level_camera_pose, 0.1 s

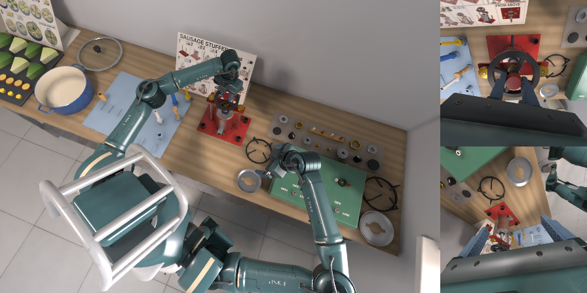R 190 755 238, -27 91 33, -62 10 -78, 110. L 43 802 543, -1 100 -1, 81 0 -59, 31. Base. Camera 1081, 2 93 36, 100 -2 0
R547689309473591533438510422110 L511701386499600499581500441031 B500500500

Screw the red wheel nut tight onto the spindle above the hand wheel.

R547689310 L511702386500600498580499441001
